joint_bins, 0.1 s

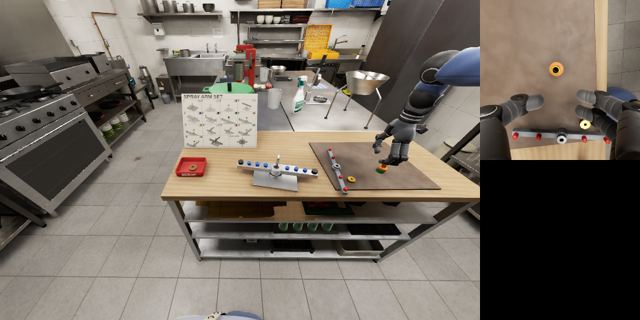R joints 131 54 -139 94 -75 22 -53, 759 -553 953, -1 1 -100, -100 7 1, 53, tips 0 -38 162, 15 37 163, -15 37 164. Torso joints 585. Base. Camera 140 2 1410, 75 9 -65, 12 -99 -1

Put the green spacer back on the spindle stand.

127 129 127 123 128 128 122 87 128 128 128 128 128 128 128 128 128 130 128 128 128
